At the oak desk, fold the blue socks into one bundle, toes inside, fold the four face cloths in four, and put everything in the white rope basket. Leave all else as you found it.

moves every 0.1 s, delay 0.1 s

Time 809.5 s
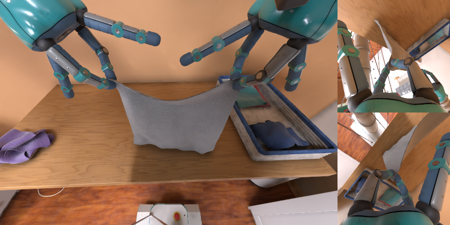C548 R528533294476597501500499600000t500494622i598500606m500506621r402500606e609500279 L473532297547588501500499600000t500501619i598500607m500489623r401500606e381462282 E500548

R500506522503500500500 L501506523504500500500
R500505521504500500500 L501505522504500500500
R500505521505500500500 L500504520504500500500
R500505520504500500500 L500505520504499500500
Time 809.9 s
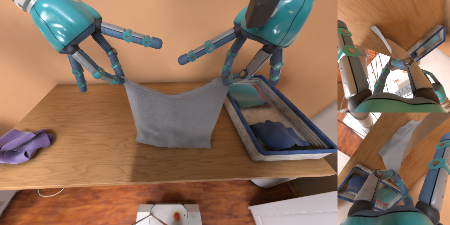C548 R528536303476597505500495600000t500494622i598500606m500506621r402500606e608500279 L473535305547588505500494600000t500501619i598500607m500489623r401500606e382464284 E500548

R500506520504500500500 L500506520504499500500
R500507519504500500500e495506499 L500507519504500500500
R500508518504500500500e494508499 L500509518504500500500
R500510517504500500500 L500510518503500500500
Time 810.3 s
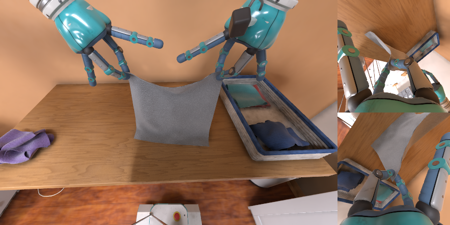C548 R528539312476597510500489599000t500494622i598500606m500506621r402500606e606501279 L473538315547588510500489599000t500501619i598500607m500489623r401500606e384467285 E500548

R501512517503500500500 L500511517503500500500
R500512517503500500500 L501512517503500500500e506505504
R500513516503500500500 L500513517503500500500
R500513516504500500500 L500512517504500500500
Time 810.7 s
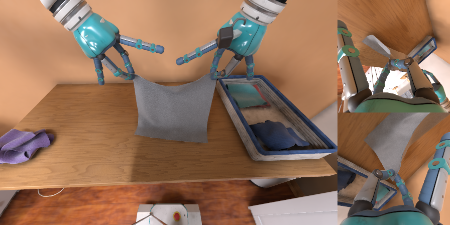C548 R528544320476596515500485599000t500494622i598500606m500506621r402500606e604503279 L473544323547587514500484599000t500501619i598500607m500489623r401500606e387470287 E500548

R500512516 L500512517
R500512517503501500500 L500512516503499500500
R500511517503500500500 L500512517503499500500
R500512517503500500500 L500512517503500500500
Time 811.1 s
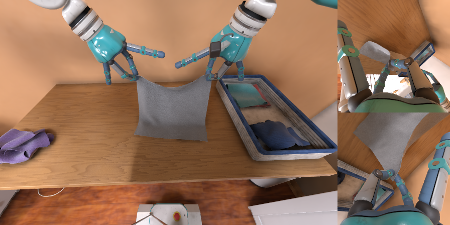C548 R528551329476595520500480598000t500494622i598500606m500506621r402500606e601505280 L473550332546587518500479598000t500501619i598500607m500489623r401500606e391475289 E500548

R500512517503500500500 L500512517503500500500
R500512516 L500512516
R500510514502500500500 L500510514502500500500
R500509512502500500500 L500509512502500500500
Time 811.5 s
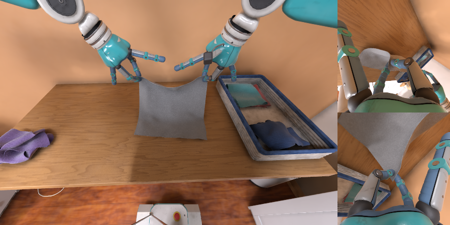C548 R528556336476595522500477597000t500494622i598500606m500506621r402500606e599506281 L472555338546586521500477597000t500501619i598500607m500489623r401500606e394479290 E500548

R500507509502500500500 L500507510502500500500
R500504506 L500505507
R500501503
L500499500
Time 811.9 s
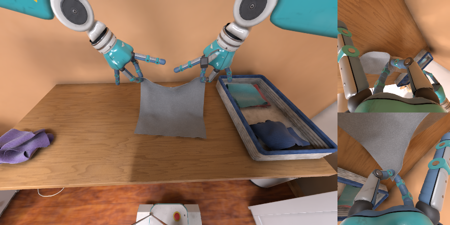C548 R528560340476594524500475597000t500494622i598500606m500506621r402500606e596507281 L472559343546586523500474597000t500501619i598500607m500489623r401500606e397482290 E500548

hold
hold
Le502498501
L501499498e506487505
Le508477507
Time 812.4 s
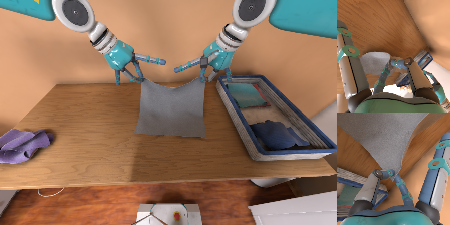C548 R528560341476594525500475597000t500494622i598500606m500506621r402500606e596507281 L472559344546586523500474597000t500501619i598500607m500489623r401500606e397482290 E500548

Le512474509
Le513476508
Le516477508
L499499499e515479506
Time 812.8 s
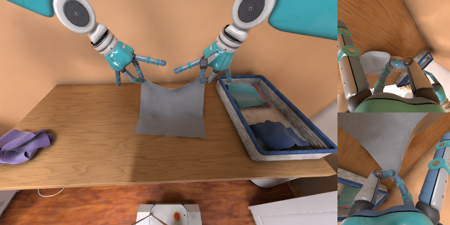C548 R528561341476594524500475597000t500494622i598500606m500506621r402500606e596507281 L473560343547586523500474597000t500501619i598500607m500489623r401500606e402472294 E500548

Le514483505
R500499499e500500500 Le514486504
Re500500500 Le513488503
Le511489502
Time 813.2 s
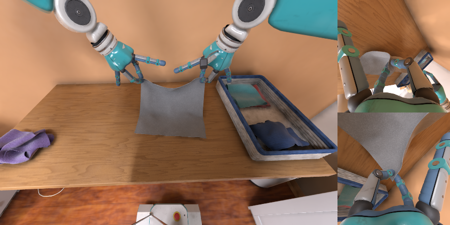C548 R528561341476594524500475597000t500494622i598500606m500506621r402500606e596507281 L473560343547585523500474597000t500501619i598500607m500489623r401500606e408464296 E500548

L500499499e511491502
Le510493502
hold
Le507496501
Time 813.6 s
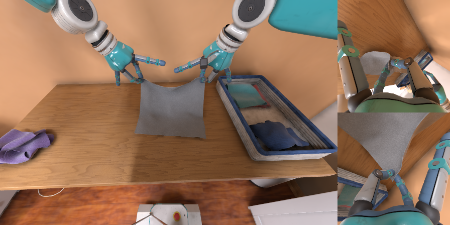C548 R528561341476594525500475597000t500494622i598500606m500506621r402500606e596507281 L473560344547585523500474597000t500501619i598500607m500489623r401500606e413460297 E500548

hold
L500498499e508495501
Le507496501
hold
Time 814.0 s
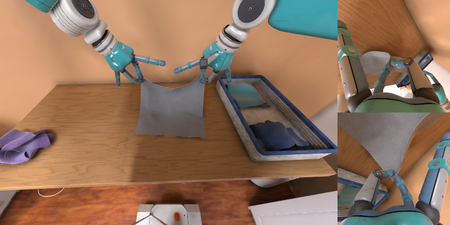C548 R528561341476594525500475597000t500494622i598500606m500506621r402500606e596507281 L473560343547585523500474597000t500501619i598500607m500489623r401500606e416458298 E500548

Le508496501
L499499499
hold
Le507495500
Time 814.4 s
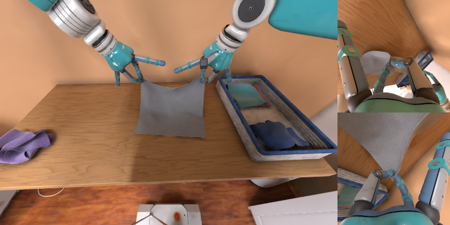C548 R528561341476594525500475597000t500494622i598500606m500506621r402500606e596507281 L473560343547585523501474597000t500501619i598500607m500489623r401500606e419457298 E500548

R500499497501500500500 L499499499501499501500
R500500493502500499500 L500500498502499502500
R500502489503501499500 L501501496503500502500
R500502487504501499500 L500502495504500502500
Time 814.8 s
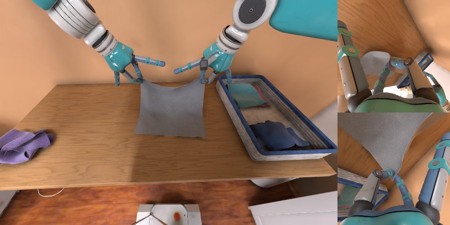C548 R528561339477594526500473596000t500494622i598500606m500506621r402500606e597508280 L473560343546586524500473596000t500501619i598500607m500489623r401500606e421455298 E500548

R500504484505500498500 L499504493505499503500
R500505482506500498500 L500505491506500504500
R500506482507501498500 L501505490506501504500
R500507482507501497500 L501506488506502505500
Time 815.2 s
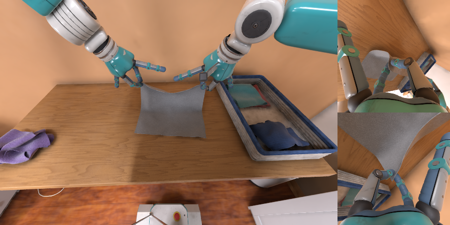C548 R528563333479592533500466594000t500494622i598500606m500506621r402500606e600511277 L472562341542586530501466594000t500501619i598500607m500489623r401500606e421456298 E500548

R499507482507501497500 L500507486506503506500
R499507482507501498500 L500507484506503506500
R500509481506501498500 L499508483506503505500
R500509482506502498500e502509490 L499509483506503505500
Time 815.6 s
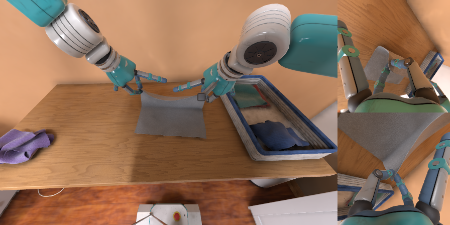C548 R528567326483589543500457590000t500494622i598500606m500505621r402500606e602516272 L473565336536586537508458590000t500501619i598500607m500489623r401500606e423456298 E500548

R499509483507502497500 L500510483506504505500
R499510484507501497500 L500510484506504505500
R499510484506501498500 L499509485506504505500e501514501
R500511483506502498500 L499510484506505504500e493517501
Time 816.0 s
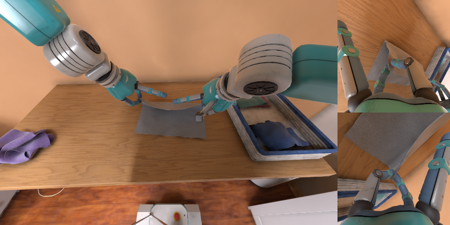C548 R527571319488585552500448585000t500494622i598500606m500505621r402500606e602520267 L472570329532585543516451586000t500501619i598500607m500489623r401500606e425460299 E500548

R499511484506502497500 L499511484507505504500e492519500
R499512485506502497500e497514489 L499512484507505504500e492522499
R500512485505503498500 L500511486506504504500e491523498
R499512486505504498500 L500511487506503504500e491524497
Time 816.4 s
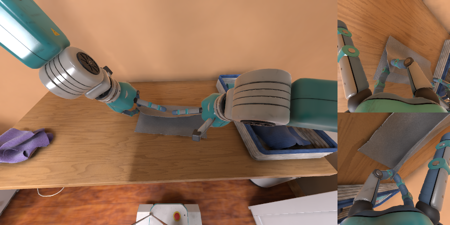C548 R528576312493580560500440580000t500494622i598500606m500505621r402500606e600525261 L472575322529582549527443578000t500501619i598500607m500490623r401500606e421469299 E500548

R499512486504505497500 L499512486505502504500e494524497
R499510488503506497500 L500510488505501503500e493524496
R499508492502505498500 L500508491504501502500e493520496
R499507494501503499500 L499506494503501501500e494516496
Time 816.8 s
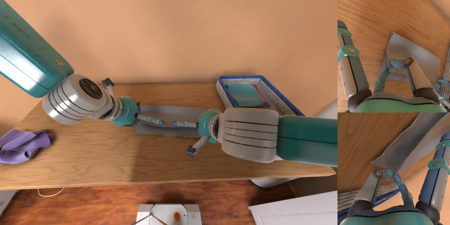C548 R527582307500577564503436577000t500494622i598500606m500505621r402500606e597531257 L472581317527580554532440573000t500501619i598500607m500490623r401500606e419478297 E500548

R500503496501502499500 L499503496e497508498
Le499504499
R500499499 L501499499500500501500
R500499499
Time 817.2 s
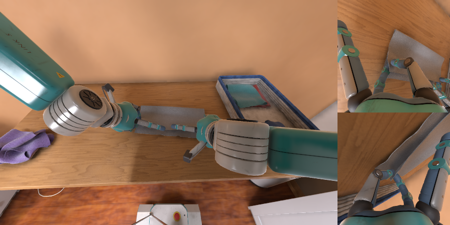C548 R527584306503576565505435575000t500494622i598500606m500505621r402500606e595532256 L471583316526579556533438571000t500501619i598500607m500490623r401500606e417482296 E500548

hold
hold
R500499496 L499499496
R500499493 L499499494
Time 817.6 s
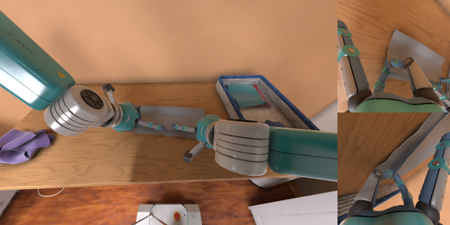C548 R527584305503576565505435575000t500494622i598500606m500505621r402500606e595533255 L471583315526579556534439571000t500501619i598500607m500490623r401500606e417482296 E500548

R499499492 L499499492
R499499493 L500499493
R499498495 L500499496
R500498498 L500498498
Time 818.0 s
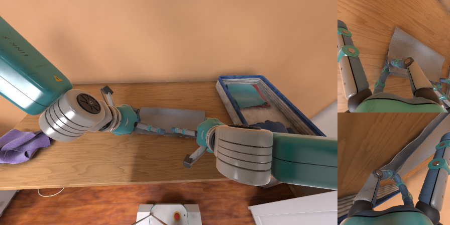C548 R527584303503576565505435576000t500494622i598500606m500505621r402500606e595533254 L471583313526579556534439571000t500501619i598500607m500490623r401500606e417483296 E500548

hold
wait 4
R501499500
hold
hold
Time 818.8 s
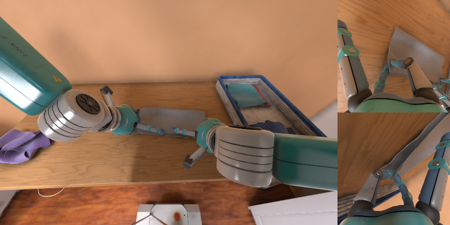C548 R527584302503576565505435576000t500494622i598500606m500505621r402500606e596533254 L471583313526579556534439571000t500501619i598500607m500490623r401500606e417483296 E500548

hold
Rt500494501m500510501
Rm500509500
Rm500510500
Ri500500499m500512502
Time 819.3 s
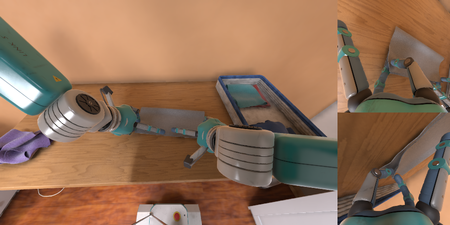C548 R527584303503576565505435575008t500490623i598500606m500511621r402500606e596533254 L471583313526579556534439571000t500501619i598500607m500490623r401500606e417483296 E500548

Rm500514502
Ri501500499m500515502
Ri503500497
Rm500506501
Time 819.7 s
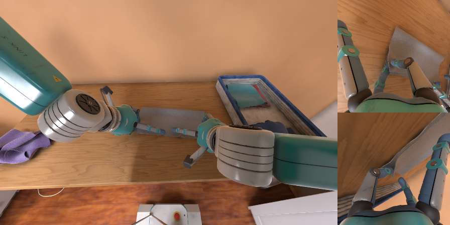C548 R527584303503576565505435575024t500489623i597500608m500526623r402500606e596533254 L471583313526579556534439571000t500501619i598500607m500490623r401500606e417483296 E500548

Ri502500498
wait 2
Lt500519503m500496500
Lt500518503
Lt500519503
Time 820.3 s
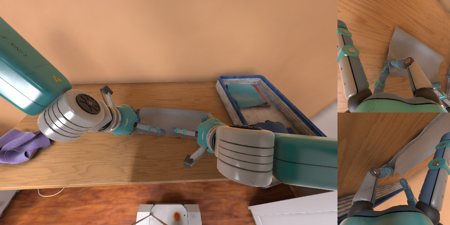C548 R527584303503576565505435575028t500488623i598500606m500530623r402500606e596533254 L471583313526579556534439571000t500503619i598500607m500491623r401500606e417483296 E500548

Lt500517502m500497501
hold
hold
hold
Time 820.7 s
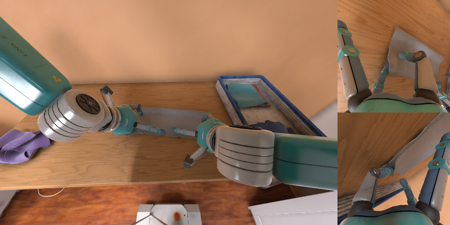C548 R527584303503576565505435575028t500488623i598500606m500530623r402500606e596533254 L471583313526579556534439571027t500527623i598500607m500487623r401500606e417483296 E500548

hold
hold
R499498494 L498498494
R499496488 L495497488
R499493483 L492495484
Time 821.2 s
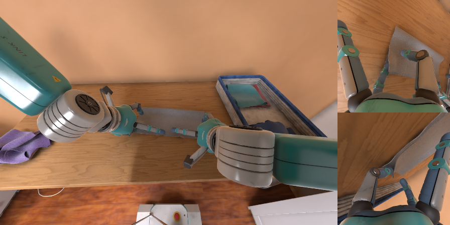C548 R527584301503576565505435575028t500488623i598500606m500530623r402500606e596534253 L471583311526579556534439571030t500530623i598500607m500486623r401500606e416483296 E500548

R500490482 L491491482
R501482483e504499498 L491481481e479496496
R501474486 L491473483e476491496
R500473491498497498500 L489473489498499501500
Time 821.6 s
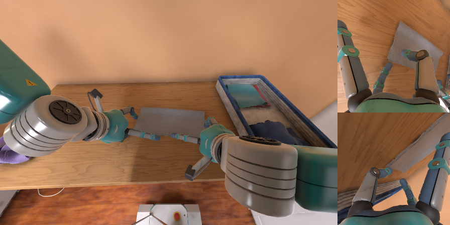C548 R527580295503576565505435576028t500488623i598500606m500530623r402500606e597534251 L467579305526579556534439571030t500530623i598500607m500486623r401500606e411482295 E500548

R500478496496493496500 L489477494496498502500
R500481501494490495500 L488479497495497503500
R498482503492488494500 L487481498494496504500
R497483504492487493500 L485483498493496505500
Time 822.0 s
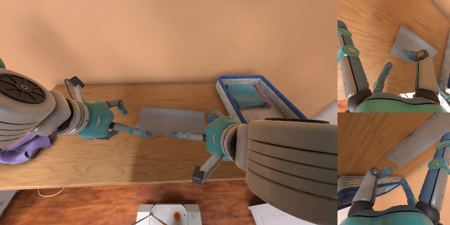C548 R527570293501579561495439579028t500488623i598500606m500530623r402500606e598531255 L462569301522582553533443575030t500530623i598500607m500486623r401500606e405473295 E500548

R496484504492488493500 L484484498493496505500
R496485505492488493500 L484484499493496504500
R495486506493487493500 L482485499494495504500
R494488507493487493500 L481487499494495505500
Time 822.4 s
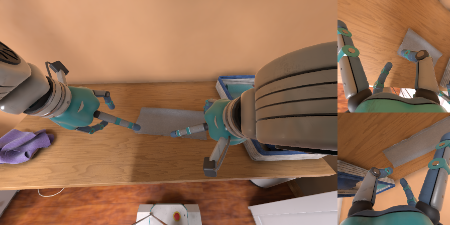C548 R525564294499586551473451583028t500488623i598500606m500530623r402500606e598526264 L455562301513588545531453583030t500530623i598500607m500486623r401500606e403461295 E500548

R494489507492488493500e494485521 L481488499493496505500e491481494
R495492506492488493500e493485519 L480489500493496504500e485485491
R494494507492488494500e493487516 L480491500493496504500e486486491
R493495507493487495500 L479492500494496503500e486487491
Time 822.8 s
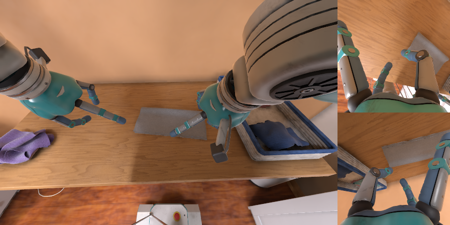C548 R523560297499592540453464581028t500488623i598500606m500530623r402500606e595519272 L447557300505593536528464589030t500530623i598500607m500486623r401500606e399452292 E500548

R494497506494486495500 L478493500494496502500e480492488
R494498506494486496500 L477493500494497501500e475495485
R492499506494485497500 L475494500495497500500e471497482
R491499507495485497500 L474494500495497500500e473498481
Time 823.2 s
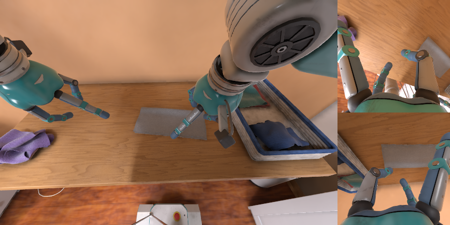C548 R520559300499595530435476572028t500488623i598500606m500530623r402500606e592514278 L437554300500596527524473593030t500530623i598500607m500486623r401500606e390448287 E500548

R491499507495485497500 L473495500494497500500e474498480
R491498507494485498500 L472495501495497500500e472501477
R490499507494485498500 L471495501495497500500e473503476
R489499507495485497500 L469495501494497500500e476502476
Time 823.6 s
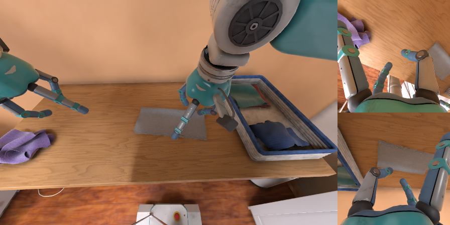C548 R516559303496598521419485557028t500488623i598500606m500530623r402500606e590510282 L425553301499598520520481596030t500530623i598500607m500486623r401500606e378447277 E500548

R489499508495485497500 L468495502495497499500e479501476
R488499508495485497500 L468496501495498499500e480502476
R487500508495485497500 L467496501495498500500
R486500509494485498500 L465497501494497500500
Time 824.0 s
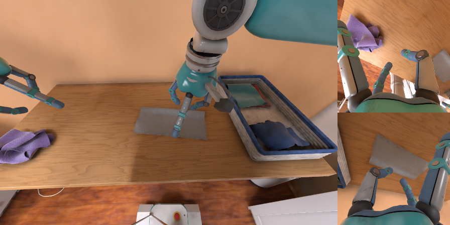C548 R511559307497599512408492538028t500488623i598500606m500530623r402500606e584506286 L412551301500599512515488598030t500530623i598500607m500486623r401500606e368448266 E500548

R487500509494486498500 L465497502495497500500
R488500508495487497500 L468497502496498500500
R489500506496488498500 L472498501496498500500e491506487
R491499505497491499500 L478498501496498500500
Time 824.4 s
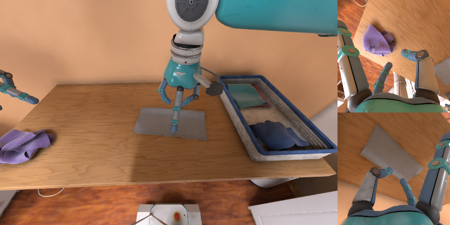C548 R506560311499600503402498517028t500488623i598500606m500530623r402500606e576503289 L397550302499600504511496599030t500530623i598500607m500486623r401500606e363447259 E500548

R494500504498494499500 L483498501
R497499502499496499500 L491498501499499500500
R499499500
hold
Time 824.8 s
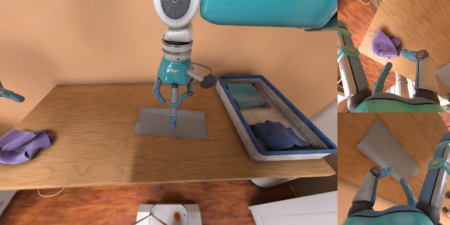C548 R503560313500600499400500507028t500488623i598500606m500530623r402500606e571501290 L389550302500600500509500600030t500530623i598500607m500486623r401500606e361449256 E500548

hold
hold
hold
Rt500482500
hold
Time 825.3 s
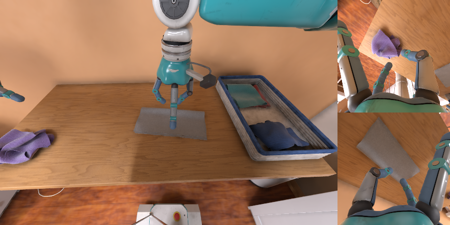C548 R503560313500600499400501507028t500488623i598500606m500530623r402500606e571501290 L389550302500600500509500600030t500530623i598500607m500486623r401500606e361449256 E500548

hold
L500499499
hold
hold
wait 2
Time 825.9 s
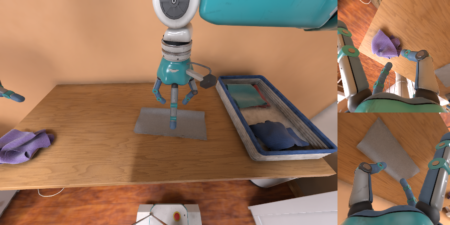C548 R503560313500600499400501507046t500471623i598500606m500530623r402500606e571501290 L389550302500600500509500600030t500530623i598500607m500486623r401500606e361449256 E500548

hold
R500502500
R499507501
R498512501500501500500
R498515501
R498519502500501500500
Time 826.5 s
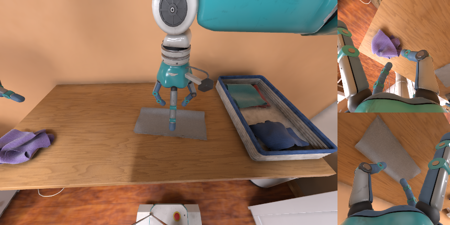C548 R502564313501600499400501507046t500471623i598500606m500530623r402500606e570503290 L389550302500600500509500600030t500530623i598500607m500486623r401500606e361449256 E500548

R498522502
R498522501501501500500
R498522501501501500500
R499523500
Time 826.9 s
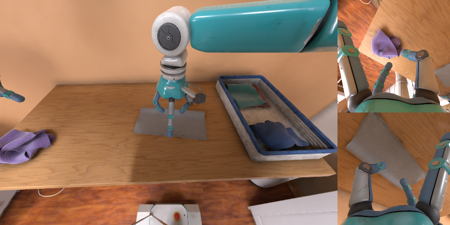C548 R501573314501600500400501509046t500471623i598500606m500530623r402500606e567506288 L389550302500600500509500600030t500530623i598500607m500486623r401500606e361449256 E500548

R500522500
R500520500
R500517499
R500513499
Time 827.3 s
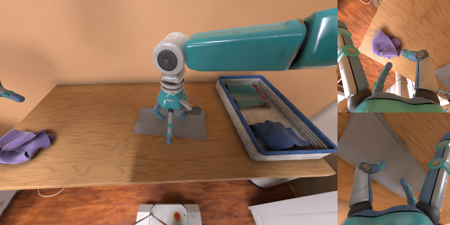C548 R501583315501600500400501509046t500471623i598500606m500530623r402500606e564511285 L389550302500600500509500600030t500530623i598500607m500486623r401500606e361449256 E500548

R500509500
R500504499
hold
hold
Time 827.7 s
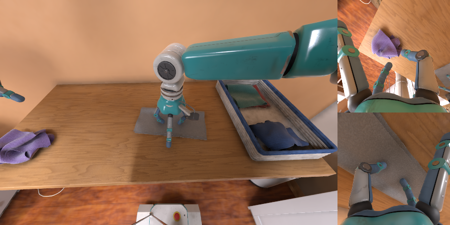C548 R501587315500600500400500509045t500470623i598500606m500529623r402500606e562512284 L389550302500600500509500600030t500530623i598500607m500486623r401500606e361449256 E500548

Rt500509500m500491500
Rt500516501m500491502
Rt500518500m500489501
Rt500520497m500488499
Rt500519494m500486497
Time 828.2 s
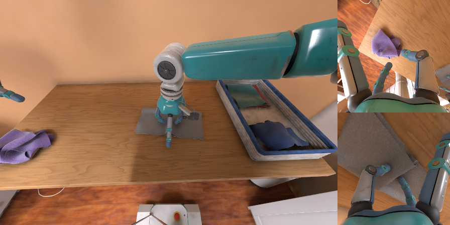C548 R501587315500600500400500509026t500483624i598500606m500522624r402500606e562512284 L389550302500600500509500600030t500530623i598500607m500486623r401500606e361449256 E500548

Rm500486496
Rm500486495
Rm500485494
Rm500485494
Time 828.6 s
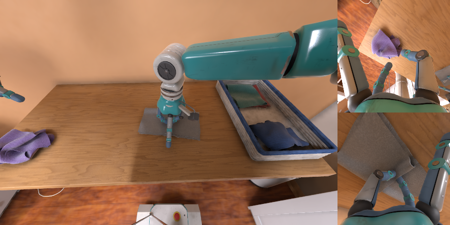C548 R501587315500600500400500509003t500497620i598500606m500513622r402500606e562512284 L389550302500600500509500600030t500530623i598500607m500486623r401500606e361449256 E500548

hold
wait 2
R501498499
R501494499
R501489500
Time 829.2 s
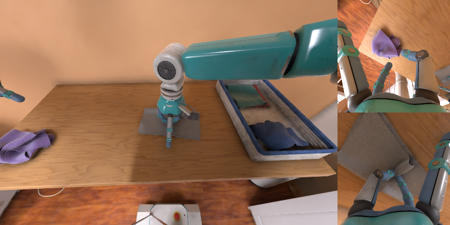C548 R501587315500600500400500509001t500496621i598500606m500510623r402500606e563512284 L389550302500600500509500600030t500530623i598500607m500486623r401500606e361449256 E500548

R500484499
R500480499
R500477500
R500477500
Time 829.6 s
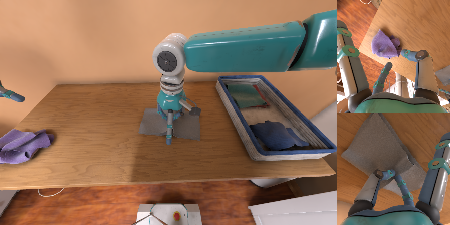C548 R501581315500600500400500509001t500495622i598500606m500510623r402500606e564510285 L389550302500600500509500600030t500530623i598500607m500486623r401500606e361449256 E500548

R500477499
R501476499
R501475499
R501475500
